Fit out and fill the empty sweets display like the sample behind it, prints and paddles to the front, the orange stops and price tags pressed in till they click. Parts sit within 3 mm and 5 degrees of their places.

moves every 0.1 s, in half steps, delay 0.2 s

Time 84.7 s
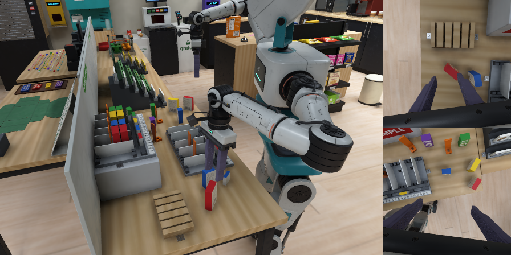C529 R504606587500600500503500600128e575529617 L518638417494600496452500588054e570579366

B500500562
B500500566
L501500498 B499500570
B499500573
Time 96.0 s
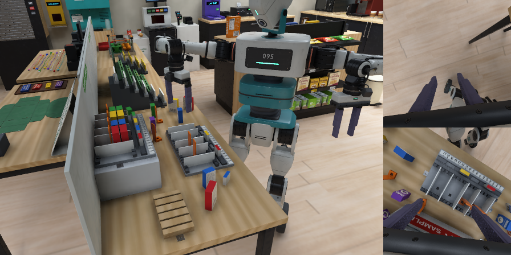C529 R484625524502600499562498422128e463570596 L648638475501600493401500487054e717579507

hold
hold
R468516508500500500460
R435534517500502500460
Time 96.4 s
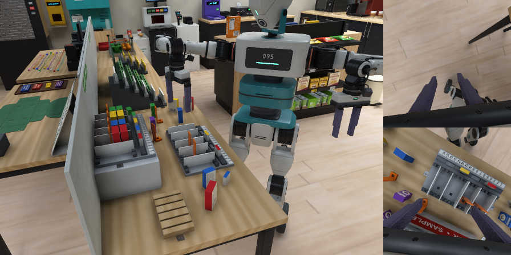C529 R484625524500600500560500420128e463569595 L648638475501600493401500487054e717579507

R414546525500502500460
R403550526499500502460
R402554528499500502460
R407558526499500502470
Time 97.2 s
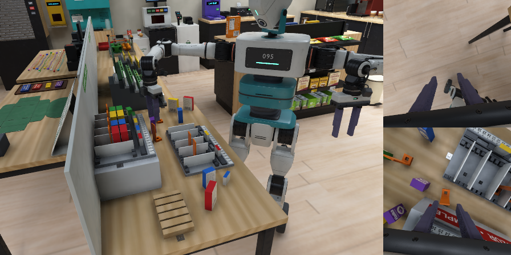C529 R452645533500600500559500419047e463577607 L648638475501600493401500487054e717579507

hold
hold
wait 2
R500528500
R499554502501498498500
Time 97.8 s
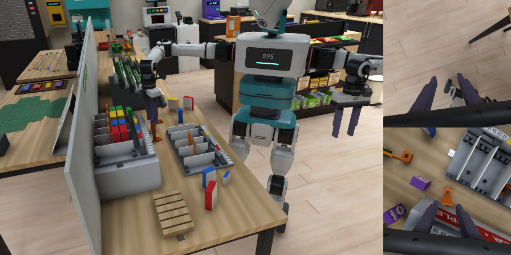C529 R450648533500600500559500419047e463578607 L648638475501600493401500487054e717579507

R499558502e501502492
R498546499500500500460
R501524498499500502460
R502508501499500502460
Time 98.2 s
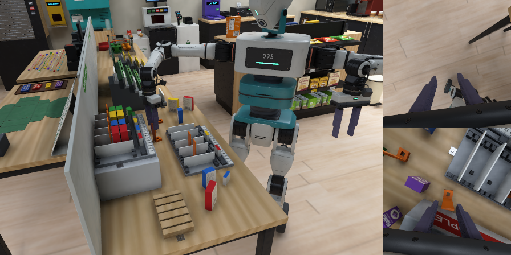C529 R450657533501600501560500420047e463579606 L648638475501600493401500487054e717579507

R500500500
R500500500500500500460
R500500500501500498490
R500500500501500498490
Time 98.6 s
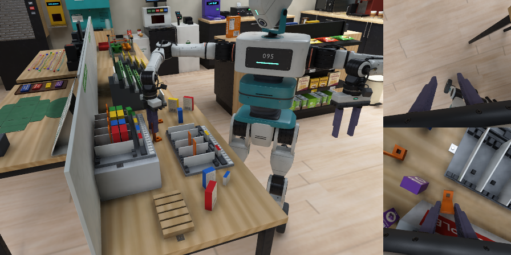C529 R450660533499600500560500420031e463579606 L648638475501600493401500487054e717579507

R500500500500500500490
R502496496
R510474487500498500500
R519452473500490500500
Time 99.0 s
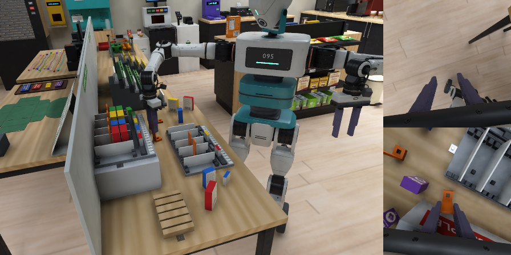C529 R450660533500600500560500420031e463579606 L648638475501600493401500487054e717579507

R525456465500464500500
R527472464500438500500
R526484468500426500500
R521490472500424500500
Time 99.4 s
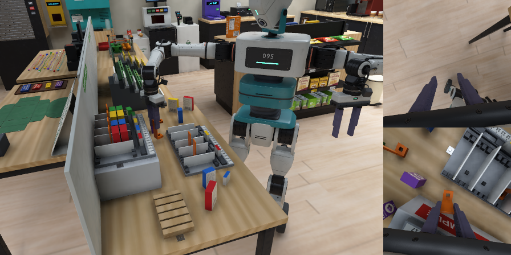C529 R454653528500600500570500428031e463577602 L648638475501600493401500487054e717579507

R520492476498424499500e500492480
R521492479498422499500e501486478
R521490479500422500500e501490478
R522490481500424500500
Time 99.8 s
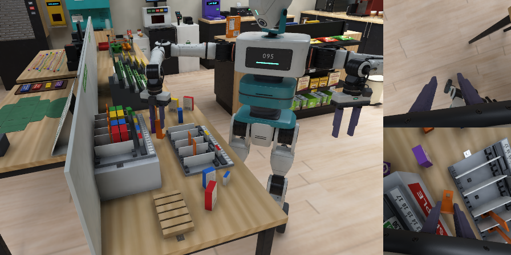C529 R459650522500600500598500478031e462576597 L648638475501600493401500487054e717579507

R525492483500424500500
R528492486500424500500
R528490491500424500500
R529490493501422498500
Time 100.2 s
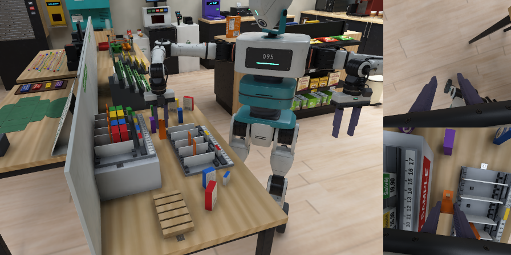C529 R464648517500600500593500537031e463575593 L648638475501600493401500487054e717579507

R528492495501422498500
R529492498500424500500e501490492
R530490501500424500500
R531490503500424500500
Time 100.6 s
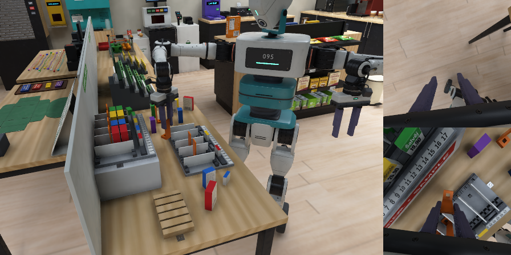C529 R470646516500600500556500583031e463575590 L648638475501600493401500487054e717579507

R532492508500424500500
R536494512500426500500
R552504517501442498500
R563518520501462498500
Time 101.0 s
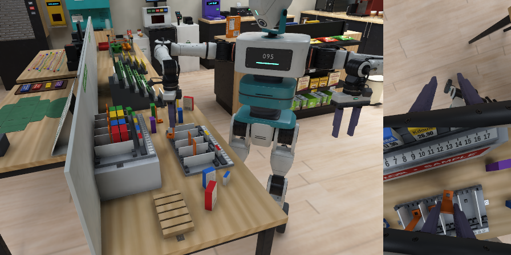C529 R477644516500600500501500600031e463574590 L648638475501600493401500487054e717579507

R548538515500482500500
R525550507
R508536501
R502512501
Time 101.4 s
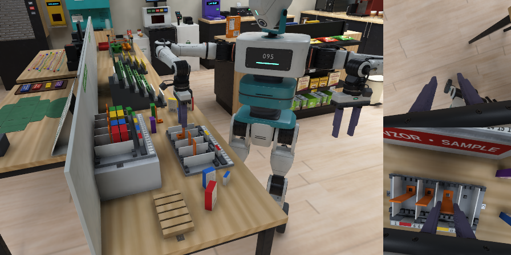C529 R489648520500600500470500595031e463575590 L648638475501600493401500487054e717579507

hold
hold
R498504499
R498510499498498499500
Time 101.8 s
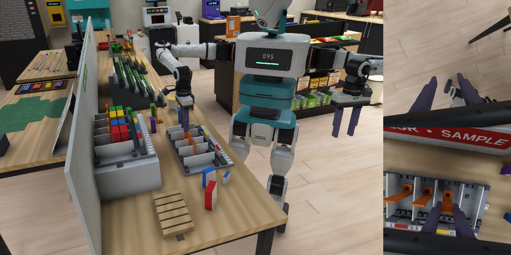C529 R490653520500600500470500595031e463576590 L648638475501600493401500487054e717579507

R500514500
R502518501
R502520501
R500520500
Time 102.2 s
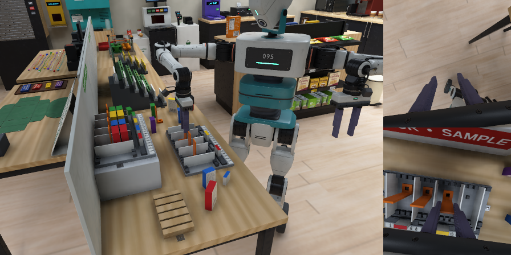C529 R490654520501600499469501595031e463577590 L648638475501600493401500487054e717579507

R500520500e501500494
R500528500e501502494
R497530501e501506498
hold
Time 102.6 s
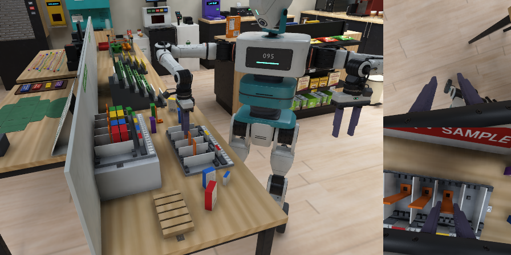C529 R490657520499600499469501595031e463577590 L648638475501600493401500487054e717578507

hold
hold
R500514500
R500502500499500497511
